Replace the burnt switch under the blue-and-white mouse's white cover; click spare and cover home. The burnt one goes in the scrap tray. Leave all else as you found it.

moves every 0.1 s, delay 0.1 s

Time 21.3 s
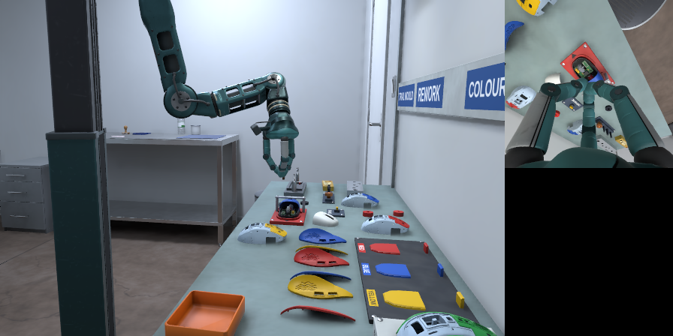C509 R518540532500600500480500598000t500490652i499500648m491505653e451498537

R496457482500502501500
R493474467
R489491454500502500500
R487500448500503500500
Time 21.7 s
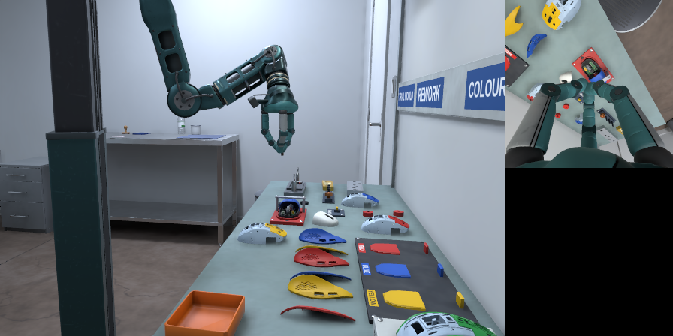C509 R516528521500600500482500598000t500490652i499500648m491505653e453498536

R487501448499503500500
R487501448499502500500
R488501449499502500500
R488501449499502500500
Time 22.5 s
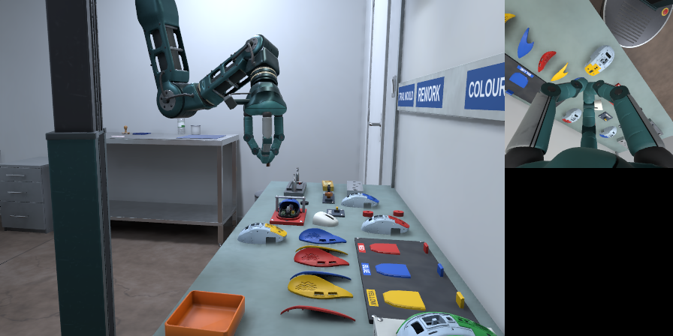C509 R505529476500600500490500599000t500490652i499500648m491505653e450498525

R488500449500502500500
R488500449500502500500
R488500449499502500500
R488500449499503500500
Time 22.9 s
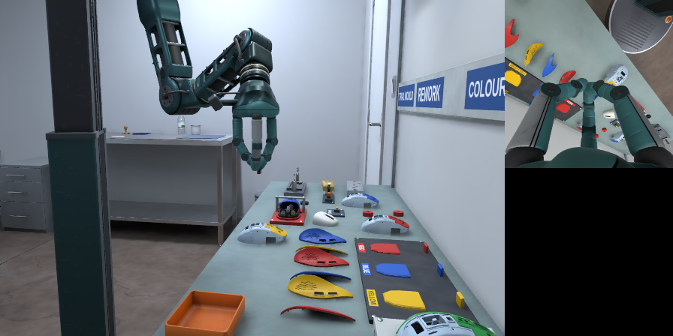C509 R499529454500600501493499600000t500490652i499500648m491505653e454496515

R487500448499503500500
R487500448499502500500
R488500449499502500500
R488500449499502500500
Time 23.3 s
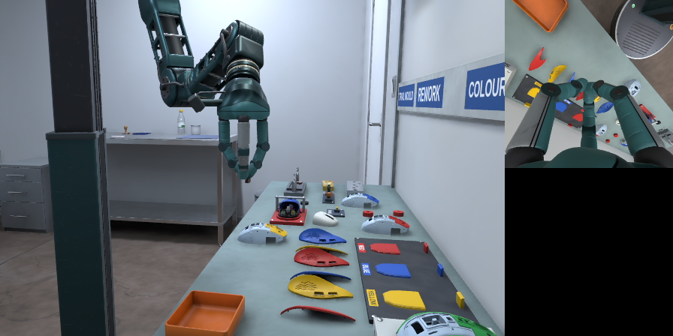C509 R494529431500600501496499600000t500490652i499500648m491505653e457491502

R488500449499502500500
R488500449499503500500
R488500450
R489500456499502500500
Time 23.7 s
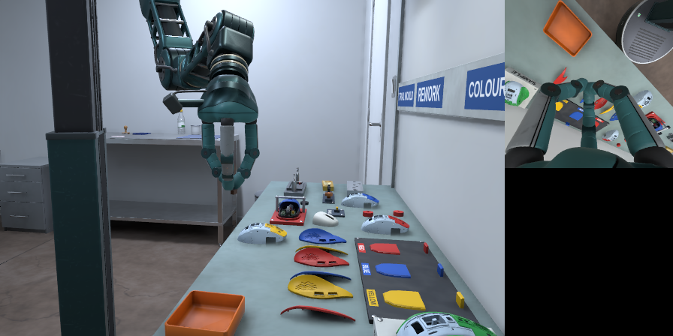C509 R488530409499600501500499600000t500490652i499500648m491505653e459481487

R492500465499502500500
R495500475499502499500
R496500483499502499500
R498500492
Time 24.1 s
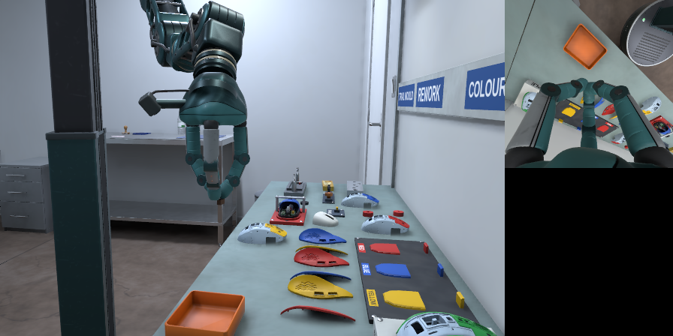C509 R485530395500600501503499600000t500490652i499500648m491505653e460470474

hold
hold
hold
R500503500e501503500
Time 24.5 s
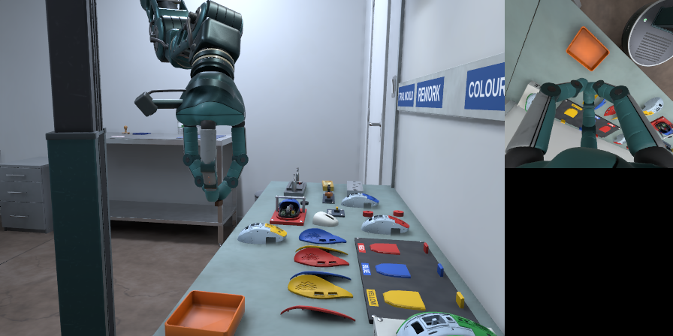C509 R485530393500600500504500600000t500490652i499500648m491505653e460468472

R500509500e501509500
R500516500e501516500
R500521500e501520500
R500526500e501520499
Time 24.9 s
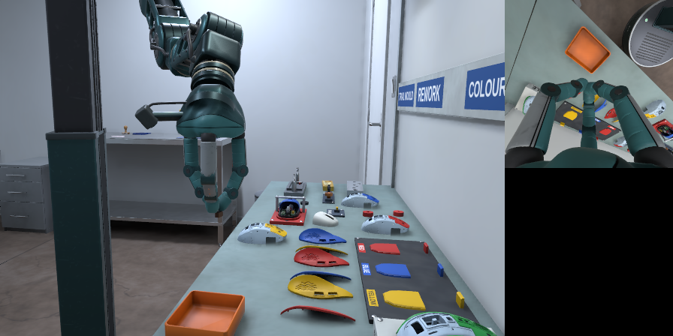C509 R485535393500600500504500600000t500490652i499500648m491505653e460471472

R500524500e501519499
R500520500e501519500
R500517500e501520500
R500519500e500520500
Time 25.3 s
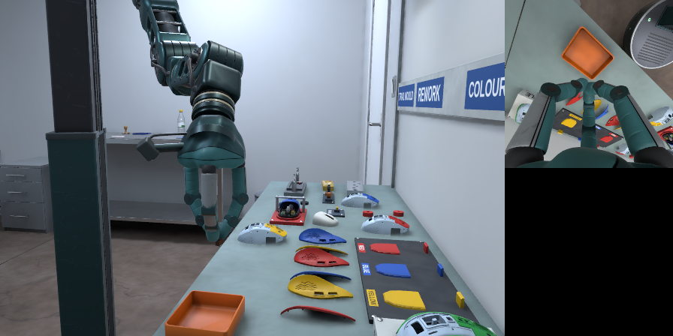C509 R485545393500600500504500600000t500490652i499500648m491505653e460480472

R500520500e501520500
R500520500e501520500
R500519500e500520500
R500519500e500520500
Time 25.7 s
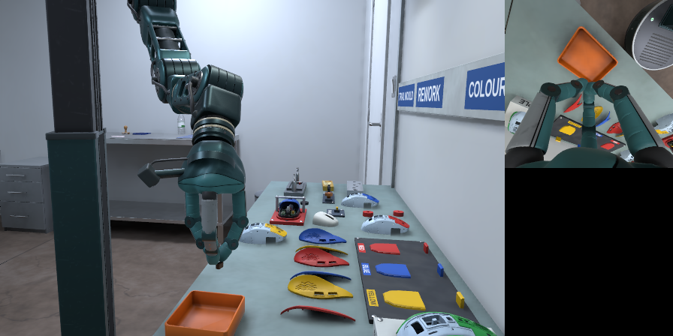C509 R485554393500600500504500600000t500490652i499500648m491505653e460488472

R500519500e500521500
R500521500e500521500
R500521500e500521500
R500517500e500521501
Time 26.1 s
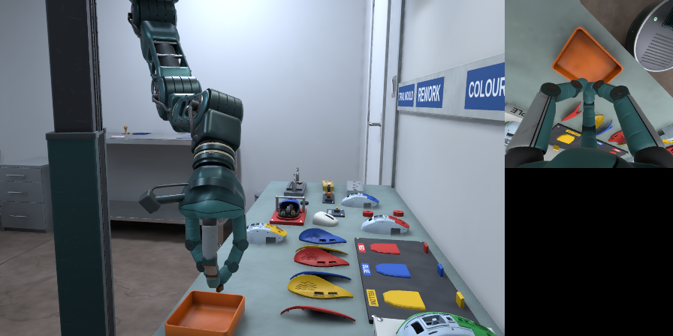C509 R485563393500600500504500600000t500490652i499500648m491505653e460497472

R500511500e500519501
R500505501
hold
hold
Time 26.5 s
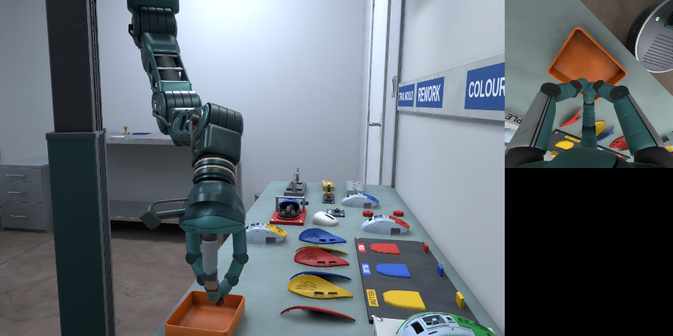C509 R485567393500600500504500600000t500490652i499500648m491505653e460505472

hold
hold
R500506500
R499512500
R499514501
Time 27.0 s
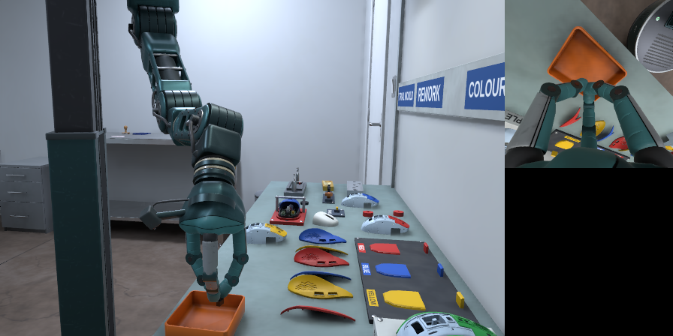C509 R485568393500600500504500600000t500490652i499500648m491505653e460504472

R499513501
R499510500
R499507500
hold
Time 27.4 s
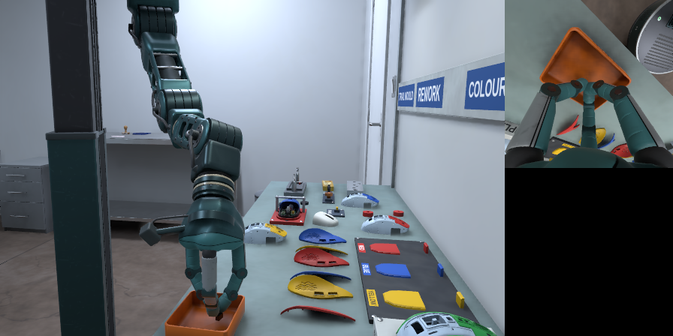C509 R484573393500600500504500600000t500490652i499500648m491505653e460503471

hold
R500500500
hold
Rt500537470i467481460m543475450
Rt500529479i475486473m536479465
Rt500511493i495497494m516491488
Rt500497500i511506504m498501499
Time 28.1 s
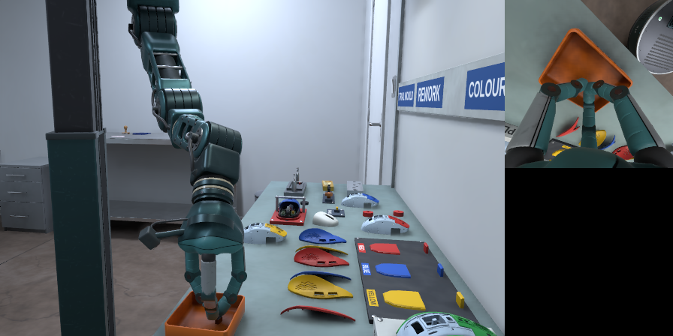C509 R484574393500600500504500600000t500490652i500500648m491505653e460504471

Rt500495500i512507504m496503499
Rt500496501
hold
hold
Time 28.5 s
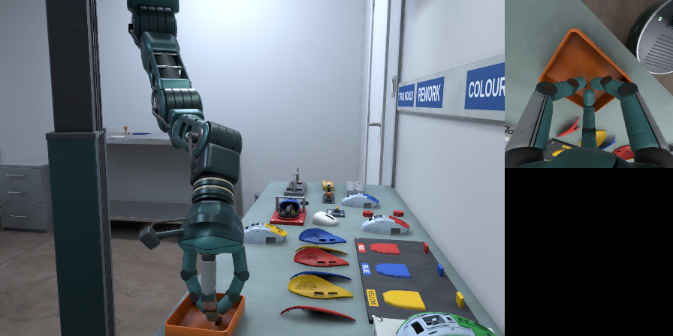C509 R484574393500600500504500600011t500485652i511506652m488507652e460504471

hold
hold
R500492500
R501484502
R504478509
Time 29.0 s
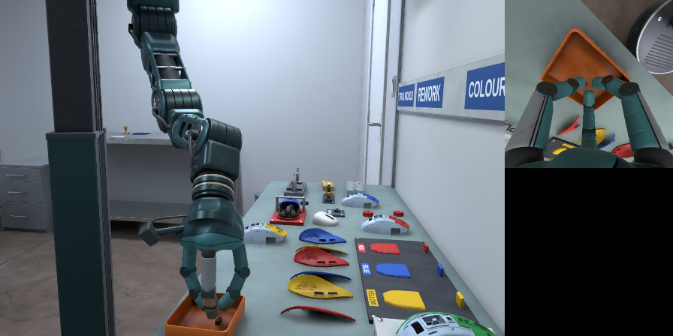C509 R484571394500600500504500600013t500485653i512507652m487507652e460505472

R508477517500499501500
R515485531500498501500
R522494543500498500500
R524500548501498500500
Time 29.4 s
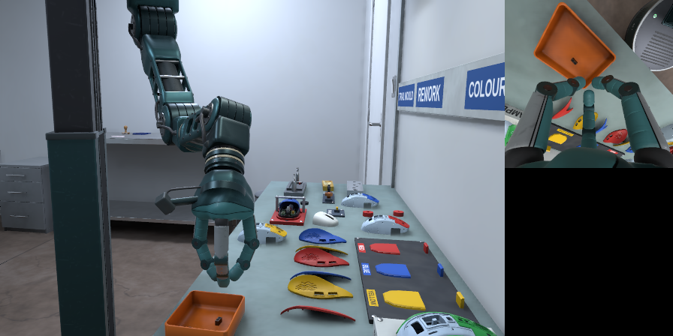C509 R489564403500600499502501600013t500485653i512507652m487507652e460511479

R525501548501498500500
R525501548501498500500
R524501548
R524500547500498500500
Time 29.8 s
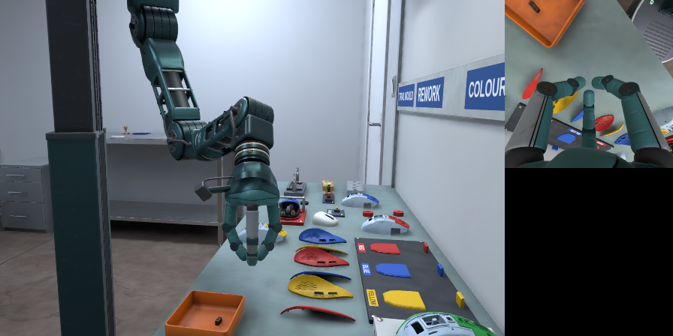C509 R500564424500600500499500600013t500485653i512507652m487507652e462521493

R524500548
R524501548501498500500
R524501547
R524501547501498500500
